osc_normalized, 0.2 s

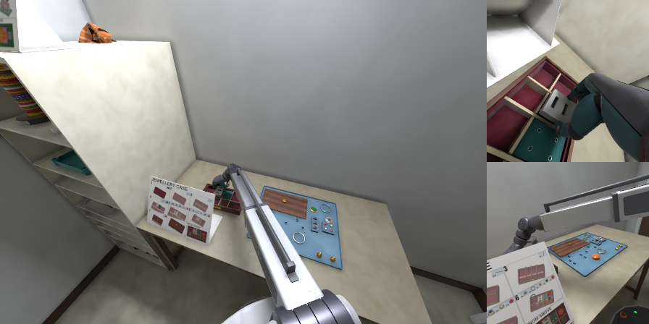R 819 147 71, 0 0 -100, 50 87 1, 26, tips 15 14 122, 15 78 123, 7 32 70, -8 29 64, -17 31 56. Base. Camera 38 153 934, 76 -17 -63, -22 -98 0

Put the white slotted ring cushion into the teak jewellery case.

[-0.004, -0.002, -0.028, 0.008, 0.004, 0.015, 0.77, 0.000, 0.000, 0.000, 0.000, 0.000, 0.000, 0.000, 0.000, 0.000, 0.000, 0.000, 0.000, 0.000, 0.000, 0.000, 0.000, 0.000, 0.000]
